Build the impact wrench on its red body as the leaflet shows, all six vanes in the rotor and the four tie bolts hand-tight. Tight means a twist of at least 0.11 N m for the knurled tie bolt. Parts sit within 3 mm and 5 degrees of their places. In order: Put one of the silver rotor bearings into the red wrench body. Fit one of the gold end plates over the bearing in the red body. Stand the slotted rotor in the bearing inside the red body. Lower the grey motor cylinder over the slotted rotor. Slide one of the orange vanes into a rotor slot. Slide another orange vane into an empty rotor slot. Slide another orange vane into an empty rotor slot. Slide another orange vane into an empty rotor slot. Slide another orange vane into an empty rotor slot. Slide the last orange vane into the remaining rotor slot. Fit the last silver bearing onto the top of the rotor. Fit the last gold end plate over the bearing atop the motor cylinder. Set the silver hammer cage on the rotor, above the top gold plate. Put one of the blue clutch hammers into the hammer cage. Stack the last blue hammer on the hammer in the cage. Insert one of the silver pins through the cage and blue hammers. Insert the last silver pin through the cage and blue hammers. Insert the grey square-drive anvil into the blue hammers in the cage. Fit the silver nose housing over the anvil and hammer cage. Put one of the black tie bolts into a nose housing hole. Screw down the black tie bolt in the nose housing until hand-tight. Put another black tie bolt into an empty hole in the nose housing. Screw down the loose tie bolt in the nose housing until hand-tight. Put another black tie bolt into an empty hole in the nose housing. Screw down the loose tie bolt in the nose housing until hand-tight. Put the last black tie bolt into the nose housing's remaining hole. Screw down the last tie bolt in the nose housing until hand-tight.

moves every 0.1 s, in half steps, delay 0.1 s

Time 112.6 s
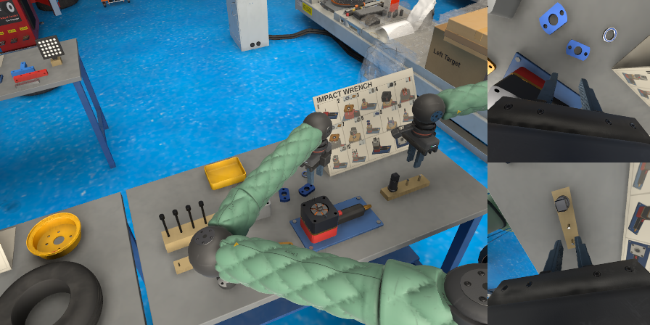C542 R621728489500600500464500593024e745671508 L539736486500600499569500572041e468687381

L490546576503536501505
L490548576503536501500e538510555
L491544573502534499500
L493536563502530499500
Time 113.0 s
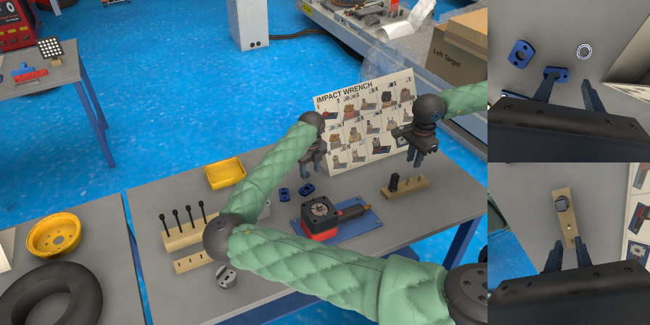C542 R621728489500600500464500593024e745671508 L537747503500600499586501551050e475690392

L495528545503522501500
L495514522503512501500
L498502505503504501503
hold
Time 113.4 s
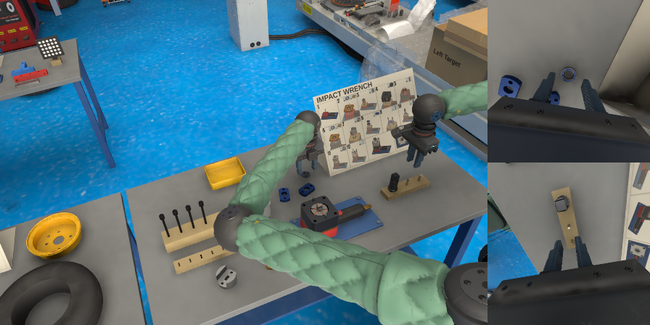C542 R621729489500600500464500593024e745670508 L536753513500600499593500536050e480691399

L498496496500500500500
hold
hold
hold
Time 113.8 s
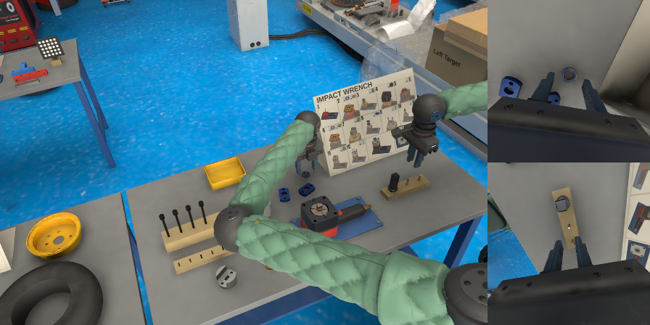C542 R621728489500600500464500593024e745670508 L535753513500600499593500536053e480691399

hold
L499510498
L499524498
L499526498502500499500
L499516498
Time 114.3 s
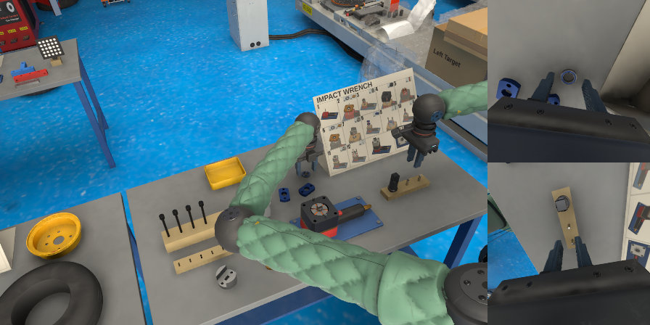C542 R621728489500600500464500593024e745670508 L535756513500600499593500536053e481692399

L499506498
hold
hold
L501498497500500500467
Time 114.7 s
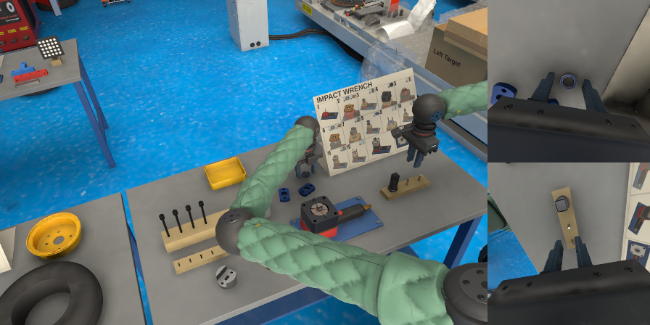C542 R621728489500600500464500593024e745670508 L535759514500600500593500536053e481694399

hold
hold
hold
L498492496
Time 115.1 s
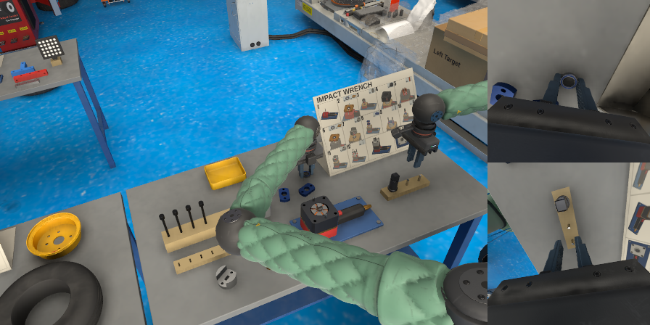C542 R621728489500600500464500593024e745670508 L535759514500600500593500536030e481694399

L500472496
L500448491e497476508
L499426480
L500412467500504500500
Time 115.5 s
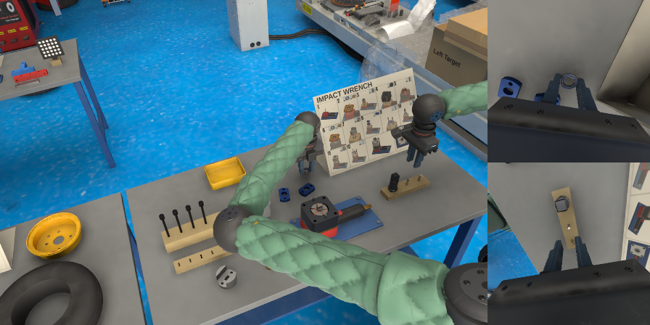C542 R621728489500600500464500593024e745670508 L535752512500600500593500536030e480691399

L503412447500506500500
L503422432500508500500
L503434419500508500500e470476461
L504446411497510499500e466476452
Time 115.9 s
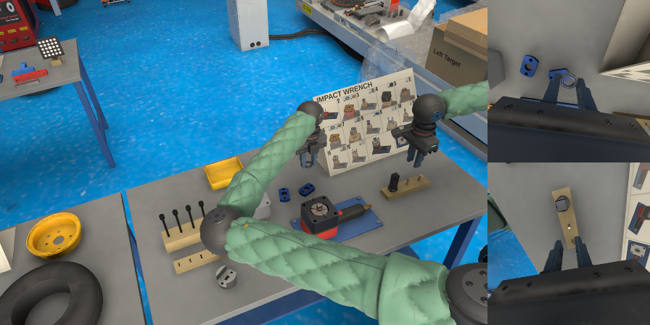C542 R621728489500600500464500593024e745671508 L536735501500600501595500532030e474684392

L502456403497512499500
L503466401499512498500
L504472398500510500500
L505476395498510501500
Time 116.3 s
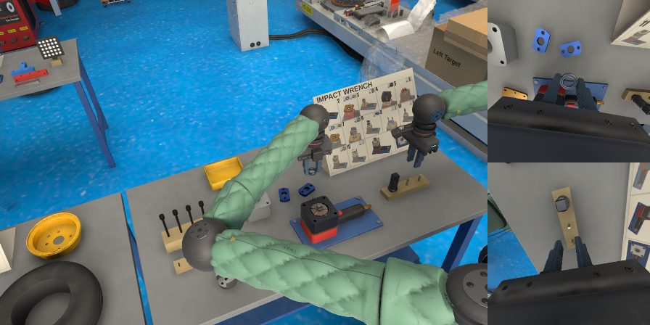C542 R621728489500600500464500593024e745671508 L537726481500600501597500524030e465680379

L503478396497512499500
L503482396499512498500e473492431
L503488401499512498500
L505496409498510501500
